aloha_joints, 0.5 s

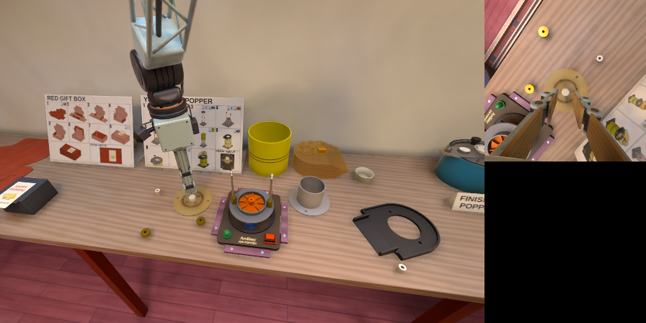R joints -44 48 88 0 45 -76, 658 600 80, -1 -1 -100, 87 50 -1, 36. Torso joints 52. Base. Camera 202 349 545, 77 13 -62, 14 -99 -3
[-0.764, 0.831, 1.534, -0.006, 0.787, -1.325, 0.21, 0.052, 0.000, 0.000, 0.000]

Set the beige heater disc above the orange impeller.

[-0.763, 0.839, 1.548, -0.002, 0.753, -1.329, 0.21, 0.052, 0.000, 0.000, 0.000]
